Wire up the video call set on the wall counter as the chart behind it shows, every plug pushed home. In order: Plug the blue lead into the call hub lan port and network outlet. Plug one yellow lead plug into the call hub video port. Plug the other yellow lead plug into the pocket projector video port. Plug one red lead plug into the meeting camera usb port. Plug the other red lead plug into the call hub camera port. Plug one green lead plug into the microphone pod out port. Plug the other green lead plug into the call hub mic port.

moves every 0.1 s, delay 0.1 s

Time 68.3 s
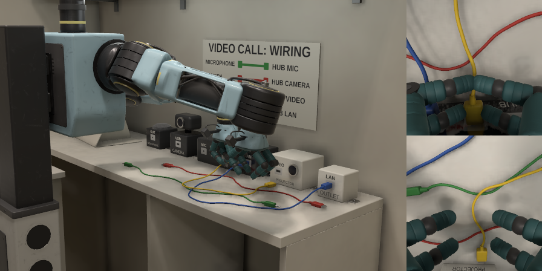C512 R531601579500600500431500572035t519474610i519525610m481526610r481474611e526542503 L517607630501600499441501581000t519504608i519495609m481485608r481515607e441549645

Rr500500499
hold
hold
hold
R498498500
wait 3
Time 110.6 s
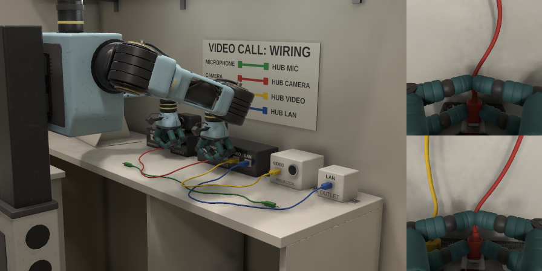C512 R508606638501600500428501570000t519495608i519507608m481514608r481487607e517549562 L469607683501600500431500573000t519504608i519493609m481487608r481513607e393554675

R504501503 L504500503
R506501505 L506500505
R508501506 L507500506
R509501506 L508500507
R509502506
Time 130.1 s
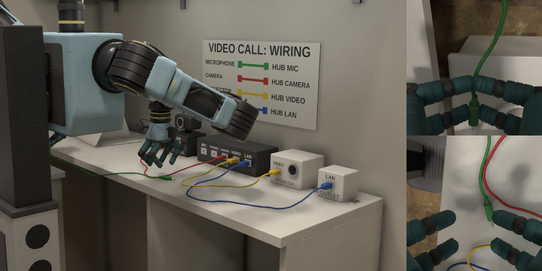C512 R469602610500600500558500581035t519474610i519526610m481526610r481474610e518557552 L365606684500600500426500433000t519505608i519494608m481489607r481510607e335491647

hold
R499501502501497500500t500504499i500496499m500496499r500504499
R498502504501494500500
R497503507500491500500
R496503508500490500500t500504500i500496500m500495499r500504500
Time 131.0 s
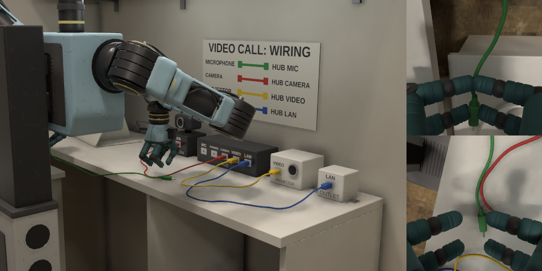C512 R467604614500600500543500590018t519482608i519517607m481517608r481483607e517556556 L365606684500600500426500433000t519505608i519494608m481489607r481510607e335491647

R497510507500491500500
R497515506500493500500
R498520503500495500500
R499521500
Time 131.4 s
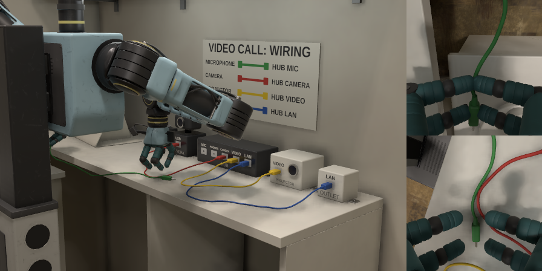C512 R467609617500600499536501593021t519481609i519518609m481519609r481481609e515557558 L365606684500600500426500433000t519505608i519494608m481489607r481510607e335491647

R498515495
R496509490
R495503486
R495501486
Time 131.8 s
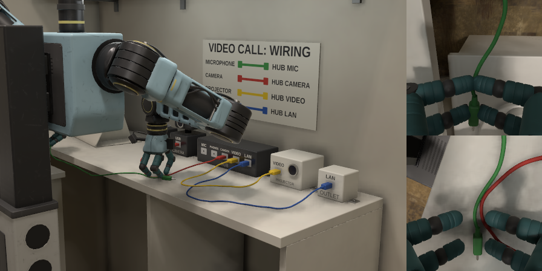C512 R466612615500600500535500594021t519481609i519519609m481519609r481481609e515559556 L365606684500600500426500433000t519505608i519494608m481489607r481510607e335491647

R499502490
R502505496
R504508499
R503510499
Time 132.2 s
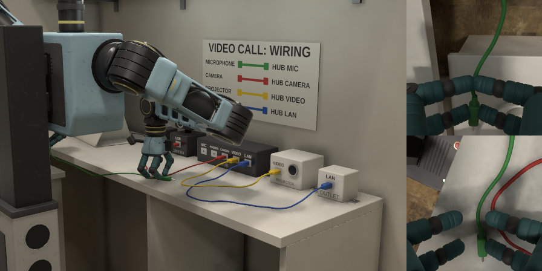C512 R466614613500600500535500594021t519481609i519519609m481519609r481481609e515560555 L365606684500600500426500433000t519505608i519494608m481489607r481510607e335491647

R502508499m500500501
hold
R500503498i500501502
Rt500505500i500497502m500495500r500505500
hold
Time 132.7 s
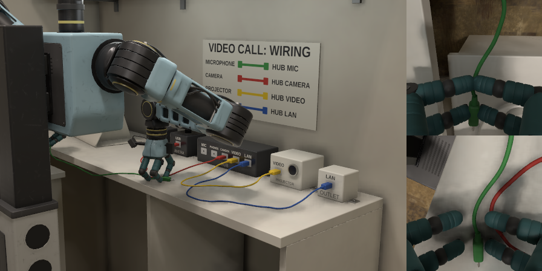C512 R466615613500600500535500594019t519482609i519518607m481518609r481482609e515560554 L365606684500600500426500433000t519505608i519494608m481489607r481510607e335491647

Rt500505500i500502502m500495500
Rt500505500m500495500r500505500
Rt500505500m500495500r500505500
Rt500505500m500498500r500505500
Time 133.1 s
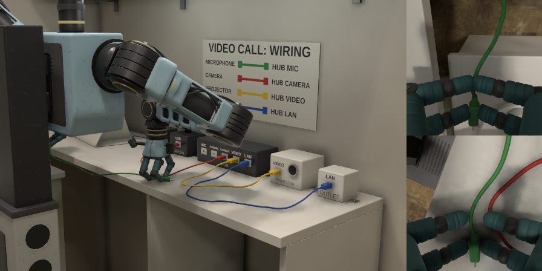C512 R466615613500600500535500593013t519488609i519517607m481513609r481487609e515560554 L365606684500600500426500433000t519505608i519494608m481489607r481510607e335491647

Rt500505500m500501500r500499500
Rt500505500
Rt500505500
Rt500505500
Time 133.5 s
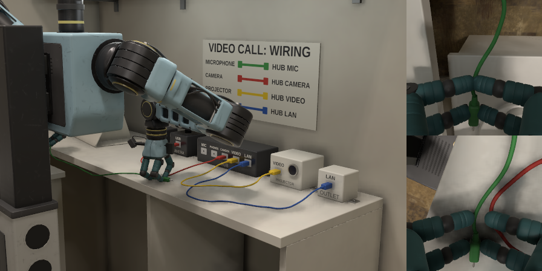C512 R466615613500600500535500594006t519495609i519518607m481514609r481487609e515560554 L365606684500600500426500433000t519505608i519494608m481489607r481510607e335491647

Rt500502500
Rt500505495i500492497m500491494r500510494
Rt500509491i500484490m500483487r500517487
Rt500512488i500480485m500479481r500521481
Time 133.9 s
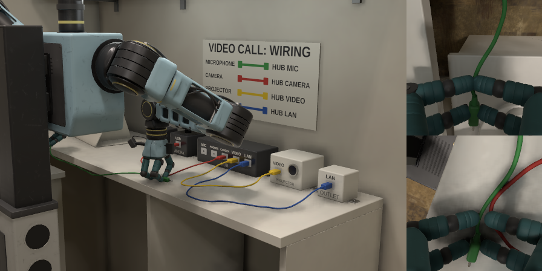C512 R466615613500600500535500593000t519500606i519513605m481512608r481489608e515560554 L365606684500600500426500433000t519505608i519494608m481489607r481510607e335491647

Rt500510491i500484488m500479482r500520482
hold
hold
hold
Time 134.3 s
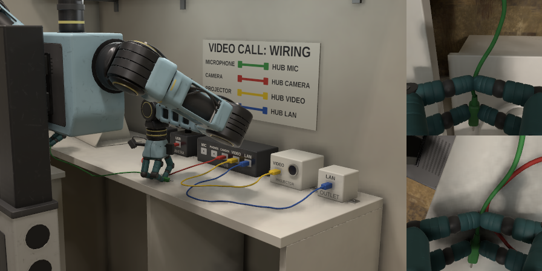C512 R466615613500600500535500594000t519500607i519512605m481511607r481490607e515560554 L365606684500600500426500433000t519505608i519494608m481489607r481510607e335491647

hold
hold
hold
hold
hold
hold
hold
hold
hold
hold
hold
Ri500485488
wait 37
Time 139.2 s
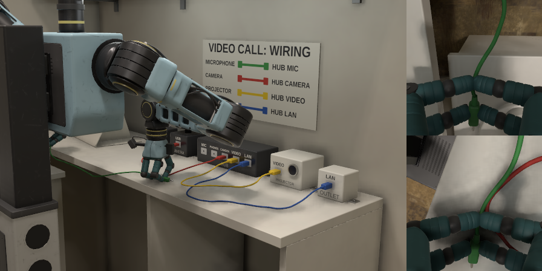C512 R466615613500600500535500594000t519500607i519512606m481511607r481490607e515560554 L365606684500600500426500433000t519505608i519494608m481489607r481510607e335491647

hold
hold
hold
Ri500484487
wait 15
R500491498
R500481498
R500468497t500511490e506486505
R499460496r500520482
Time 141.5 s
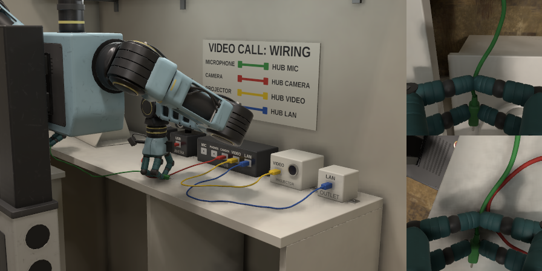C512 R466609612500600500536500593000t519500607i519512606m481511608r481490608e516559555 L365606684500600500426500433000t519505608i519494608m481489607r481510607e335491647

R499461495
R499467495
R499478496
hold
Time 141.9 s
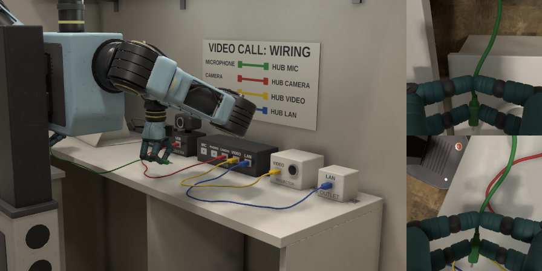C512 R466600611500600500535500593000t519500607i519512606m481511608r481490608e518555556 L365606684500600500426500433000t519505608i519494608m481489607r481510607e335491647

hold
hold
hold
hold
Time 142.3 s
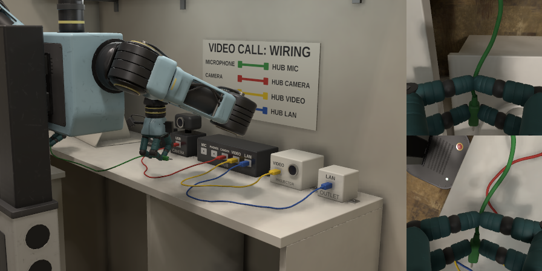C512 R466599611500600500535500594000t519500607i519512606m481511608r481490608e518554556 L365606684500600500426500433000t519505608i519494608m481489607r481510607e335491647

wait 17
Rt500511489
hold
hold
hold
hold
R501494500503498499500 L504490500501504500500
R502488502506496499500 L508480501501508500500
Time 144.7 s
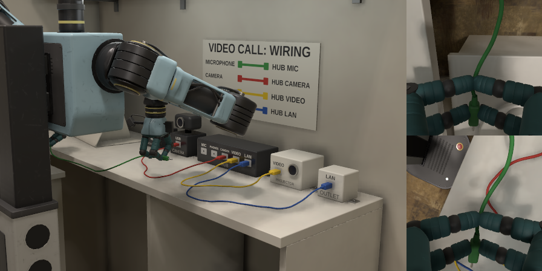C512 R466599611500600500535500594000t519500607i519511606m481511608r481490608e518554556 L365606684500600500425500433000t519505608i519494608m481489607r481511607e335491646

R503480504510493498500 L513466502500513500500
R503473505512490498500 L518457502500517500500
R503469507514487497500 L523451504501520500500
R504466510515485496500 L527451505501523500500
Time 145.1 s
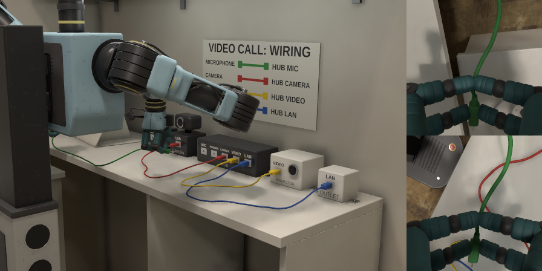C512 R467590614502599514524486596000t519500607i519511606m481511608r481490608e520551555 L371592685500600501414500449000t519505608i519494608m481489607r481510607e335487641

R504467512515484495500 L531455505502524500500
R504468514515483494500 L534461505503525500500
R504471516513482493500 L537468504504525500500
R504473518512481492500 L539475504505525500500
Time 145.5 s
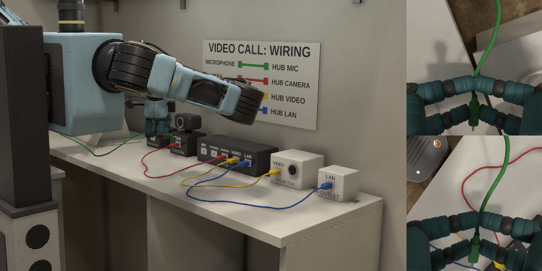C512 R468581618503596528507472596000t519500607i519511606m481511608r481490608e522546554 L380581687500600504405501470000t519505608i519494608m481489607r481510607e334486639

R504476519511480492500 L540480504506524500500
R503478519510480491500 L540483504506524500500
R503480520509480491500 L540484503507524500500
R504481520508480490500 L541484502507524500500
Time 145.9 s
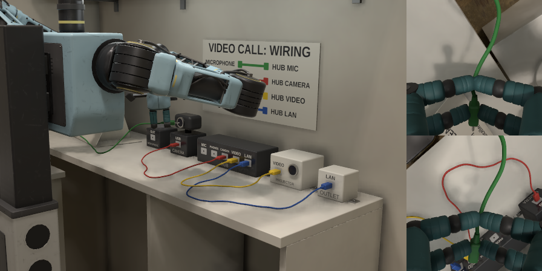C512 R469574626505591540481461590000t519500607i519511606m481511608r481490608e523542556 L394575689501599511400501499000t519505608i519494608m481489607r481510607e335489644

R504484521507479491500 L541484502507524499500
R505488521505479491500 L541485502506524499500
R507496521502478492500 L540485502506524499500
R509504521498479493500 L540488502506525500500
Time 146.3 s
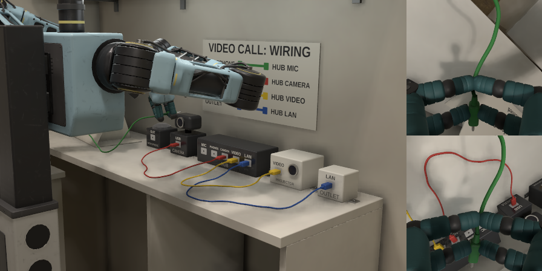C512 R471570633504589545458461582000t519500607i519511606m481511608r481490608e523538557 L407570691504599517403500525000t519505608i519494608m481489607r481510607e337493651

R511515520493480495500 L540494503505525500500
R512523519489482496500 L540503504503524501500e517532536
R511529517487485497500 L538515506500523502500e521542539
R511531514486487498500 L533525509497520503500e524542537
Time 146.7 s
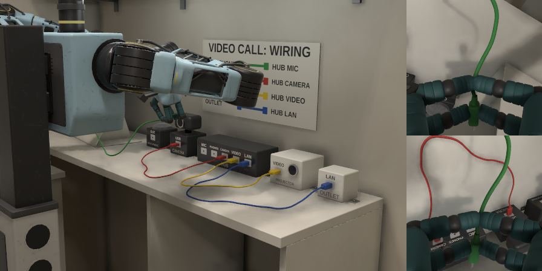C512 R474576639500593536442470576000t519500607i519511606m481511608r481490608e521538560 L418571692507598518412497547000t519505608i519494608m481489607r481510607e342502662

R511533512484488498500 L529536512495518503500e533521531
R512536512483488498500 L527547514492516504500
R512539513482488498500 L527555515491516505500
R514541514482489498500 L529559515491515505500
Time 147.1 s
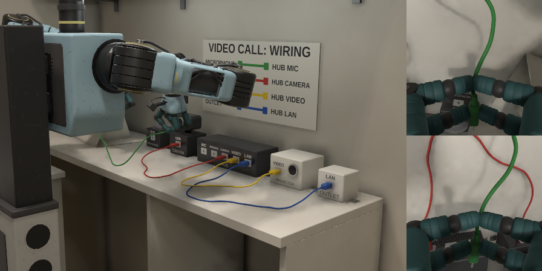C512 R478589643499599516431488571000t519500607i519511606m481511608r481490608e517540567 L427586698503600508423497564000t519505608i519494608m481489607r481510607e354505671

R516541516484490498500 L530557515492513504500e569494522
R518540517487492498500 L529552516494510503500
R519536517491494499500 L526543515496507501500
R517529515495496499500 L521533513
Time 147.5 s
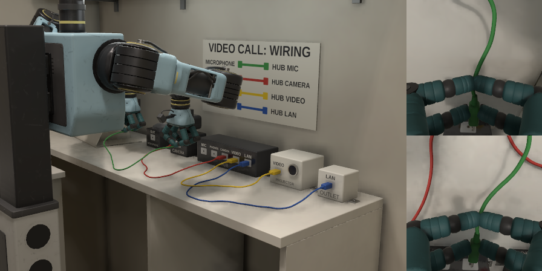C512 R483602649499600501425499566000t519500607i519511606m481511608r481490608e509542575 L436602703499600500430499572000t519505608i519494608m481489607r481510607e374504678

R514520511 L516523509
R508511506 L510513505
hold
hold
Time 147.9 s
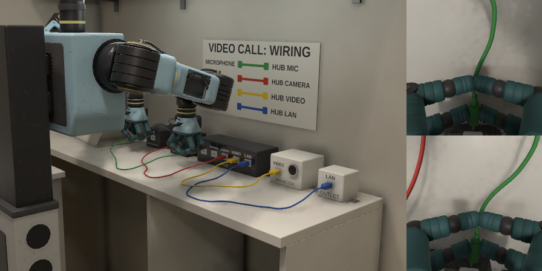C512 R486606651500600500424500565000t519500607i519511605m481511608r481490608e505543577 L439606705500600500431500572000t519505608i519494608m481489607r481511607e381507679

hold
Rm500479481
hold
hold
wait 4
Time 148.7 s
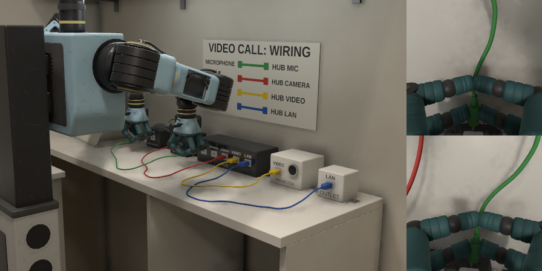C512 R486606651500600500424500565000t519500607i519511605m481511608r481490608e505543577 L439606705500600500431500572000t519505608i519494608m481489607r481511607e381507679

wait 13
R500499498
hold
hold
hold
hold
Li500519481
Ri500485488
hold
hold
hold
hold
hold
hold
hold
hold
hold
hold
hold
hold
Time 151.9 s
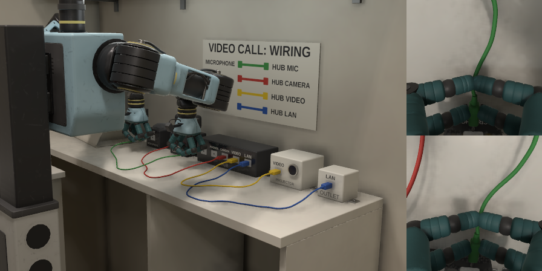C512 R486606651500600500424500565000t519500608i519510605m481511608r481490608e505543577 L439606705500600500431500572000t519505608i519494608m481489607r481511607e381507679

R500500499 L500499500
R504500503500501500500 L504499503500501500500
R508500506 L508499507
R510500508 L509500509
R510501507 L509500508
R508501505 L507501505500500500500
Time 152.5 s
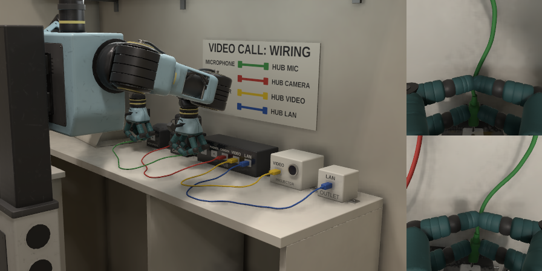C512 R488606653500600500424500565000t519500608i519510605m481511608r481490608e503543579 L441606708500600500431500573000t519505608i519494608m481489607r481511607e384508680

R506501503 L505500504
R504500503 L505500503
R504500503 L504500503
hold
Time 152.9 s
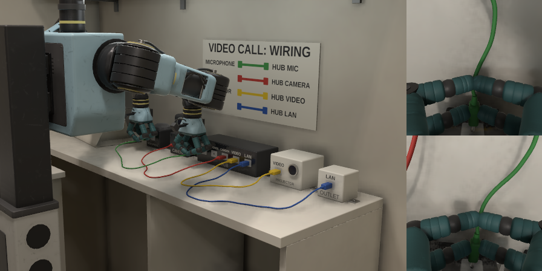C512 R490606655500600500424500565000t519500608i519510605m481511608r481490608e502543580 L443607709500600500432500573000t519505608i519494608m481489607r481510607e386509680

L502499501
hold
hold
hold
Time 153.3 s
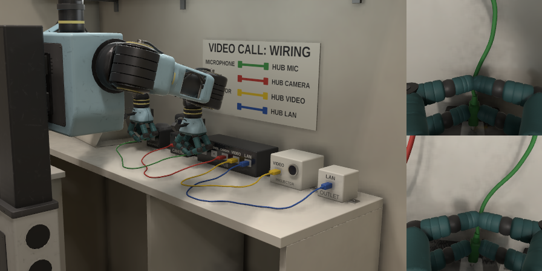C512 R491606656500600500424500566000t519500608i519510605m481511608r481490608e502543580 L443607710500600500432500573000t519505608i519494608m481489607r481510607e387510680

hold
hold
hold
hold
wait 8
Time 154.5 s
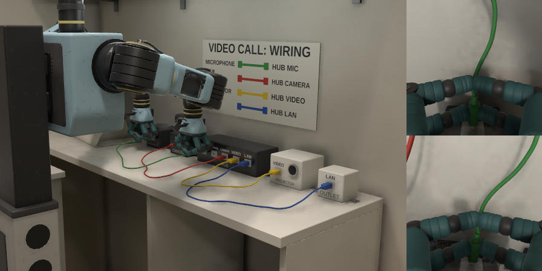C512 R491606656500600500424500566000t519500608i519510605m481511608r481490608e502543580 L443607710500600500432500573000t519505608i519494608m481489607r481510607e387510680

hold
hold
hold
hold
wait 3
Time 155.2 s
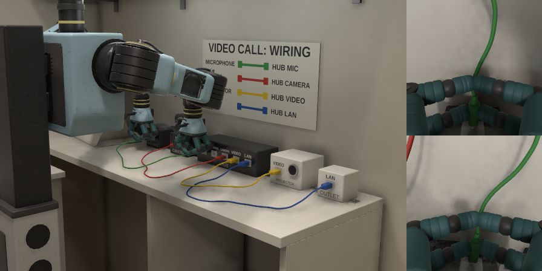C512 R491606656500600500424500566000t519500608i519510605m481511608r481490608e502543580 L443607710500600500432500573000t519505608i519494608m481489607r481510607e387510680

hold
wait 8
R504500502 L504500502
R507500504 L507500505
R510500506 L509500507
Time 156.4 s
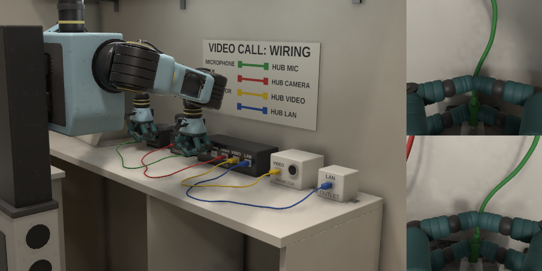C512 R491606656500600500424500565000t519500608i519510605m481511608r481490608e501543580 L444607710500600500432500573000t519505608i519494608m481489607r481510607e387510680

R510501507 L510500508e516501499
R509501506 L509500507e514500499
R509502506 Le512499499
R508502505
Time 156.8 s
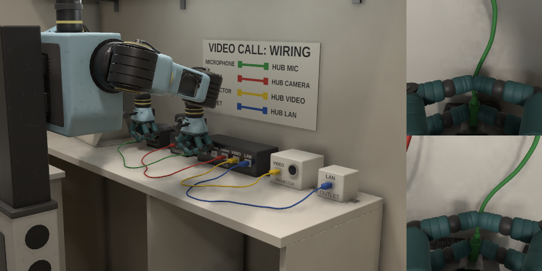C512 R493606657500600501424500565000t519500608i519510605m481511608r481490608e499542582 L445607711500600500432500573000t519505608i519494608m481489607r481510607e391510680

R505501503 L505500504
R502500500 L502500501
R499500498 L499500498
R499500497
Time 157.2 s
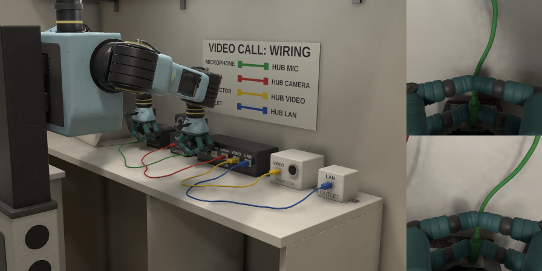C512 R493606657500600501424500566000t519500608i519510605m481511608r481490608e499542582 L445607711500600500432500573000t519505608i519494608m481489607r481510607e390509680

L499500498
hold
hold
hold
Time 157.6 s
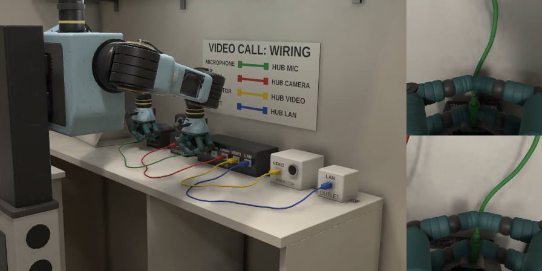C512 R493606657500600500424500566000t519500608i519510605m481511608r481490608e500542581 L445607711500600500431500573000t519505608i519494608m481489607r481510607e390509680

hold
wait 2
R499500497
hold
hold
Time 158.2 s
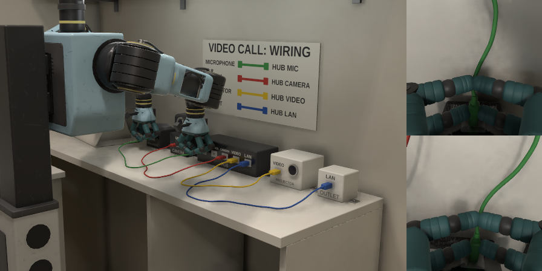C512 R493607657500600500424500565000t519500608i519510605m481511608r481490608e500542581 L445607711500600500431500573000t519505608i519494608m481489607r481510607e389509680

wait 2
Rt500509490i500487490m500481483r500518484 Lt500489490i500517483m500517485r500483486
Rt500499497i500495497m500490492r500509493 Lt500498495i500506492m500508493r500492493
Rt500488500i500504502m500502499r500496499 Lt500509500i500493499m500497500r500503500
Rt500485502i500509504m500507501r500492501 Lt500513501i500488501m500492502r500508502
Rt500486502i500510505m500507501r500491501 Lt500513502i500486502m500492502r500508502
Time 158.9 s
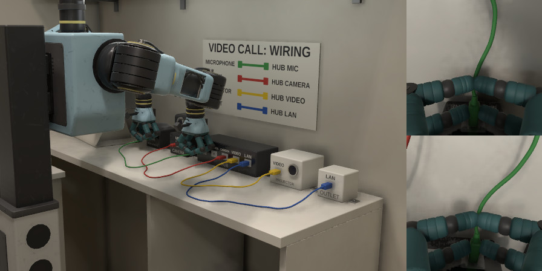C512 R492607657500600500424500565007t519490608i519513606m481514608r481487608e501543581 L445607711500600500431500573007t519512608i519489607m481486608r481514607e389509680

Ri500506503m500507501 Lt500507501i500491502m500493502r500507502
Rm500503500r500497500 Li500496501m500498501r500503501
Rm500501500 Li500500501r500501500
R499494497m500499500r500501500 L499495498t500499500i500501500m500501500r500499500
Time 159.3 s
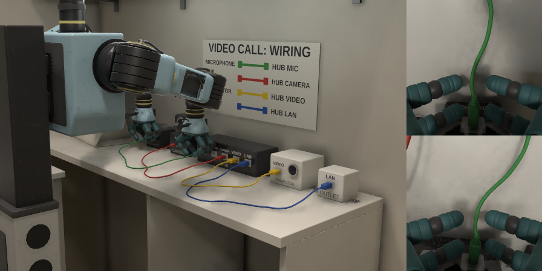C512 R492607657500600500424500566020t519482609i519518609m481520609r481481609e501543581 L445607711500600500432500573022t519519609i519481609m481481609r481519609e390509680

R497485495e506492498 L497489496
R497475488501501499500t500490503i500510503m500509503r500491503e516488492 L496481493t500509504i500491503m500491503r500509503
R501467478502501498500 L496474488501500499500
R509464465503502497500r500492503 L499470481501500498500
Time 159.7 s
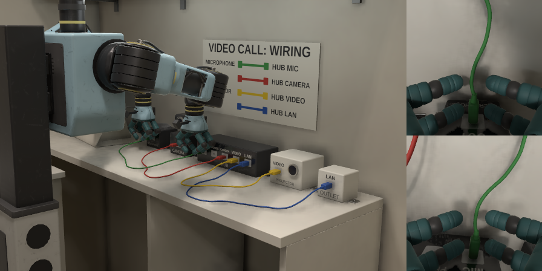C512 R492602655501600501425500566030t519477611i519523611m481523611r481478610e505540578 L444604710500600500432500573029t519523611i519478611m481478611r481523611e387506679

R519465453504502496500 L502467475502500497500i500496501
R527468444504502495500t500499501 L505467469503501495500t500501500
R531471440505503495500 L508467463504501494500
R532472438505503495500e538487440 L511468459505501493500
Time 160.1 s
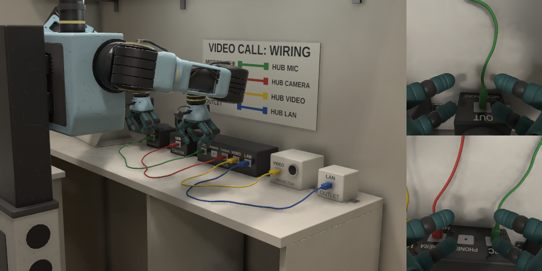C512 R498592642505600506426500567039t519472612i519528612m481528612r481472612e520537563 L445594703504600503432501573039t519528613i519472612m481473612r481528612e380499677

R532473438505503495500 L512468457505501493500
R532472438504503494500 L513468456505500492500
R532473438504503494500 L513469456505500492500
R532472438504503494500 L513469456505500492500e495477486
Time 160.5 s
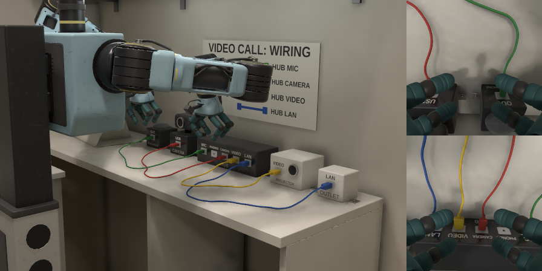C512 R509582621512598513428500570040t519472613i519528612m481528612r481472612e530533543 L450583689513599510432502574040t519528613i519472612m481472612r481528612e376493673

R533473438505503494500 L514469456505501493500
R533473438505503494500 L513470457504501493500
R533473438505504494500 L512472459504501493500e497488491
R531474441504504494500 L511474463504501493500e496494495
